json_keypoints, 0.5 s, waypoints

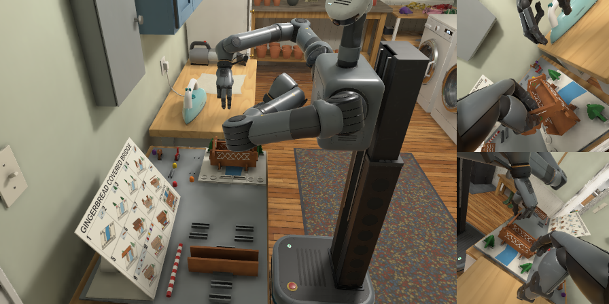R 475 -245 1008, 0 0 -100, 0 100 0, 75, tips 17 1 124, 28 92 125, 6 93 125, -13 40 67. L 359 -63 962, 1 19 -98, -100 2 0, 2, tips 17 -37 123, 24 -56 125, 6 -56 124, -13 -42 57. Base. Camera 347 1065 1638, 8 -82 -56, -100 -9 -1
{"right": {"points": [474.9, -244.6, 1127.6, 475.0, -291.9, 1007.6, 475.1, -197.3, 1007.6], "thumb": [16.8, 1.1, 123.7], "index": [27.7, 91.7, 125.1], "middle": [5.6, 92.7, 124.9], "ring": [-13.1, 40.1, 66.6]}, "left": {"points": [358.0, -85.1, 1079.5, 347.8, -62.5, 961.6, 369.9, -62.8, 961.7], "thumb": [16.7, -37.2, 123.1], "index": [24.3, -55.8, 125.1], "middle": [5.6, -55.8, 124.4], "ring": [-13.5, -42.0, 57.2]}, "base": [0.0, 0.0, 0.000]}

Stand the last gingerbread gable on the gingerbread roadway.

{"right": {"points": [474.3, -244.7, 1127.8, 474.6, -291.9, 1007.8, 474.6, -197.2, 1007.9], "thumb": [16.8, 0.9, 123.7], "index": [27.5, 91.9, 125.1], "middle": [5.6, 92.9, 124.9], "ring": [-13.1, 40.1, 66.7]}, "left": {"points": [355.4, -89.9, 1064.5, 344.8, -67.9, 946.6, 364.8, -67.8, 946.6], "thumb": [17.7, -48.2, 120.1], "index": [23.3, -48.1, 121.8], "middle": [5.6, -50.5, 122.0], "ring": [-13.5, -43.0, 56.2]}}
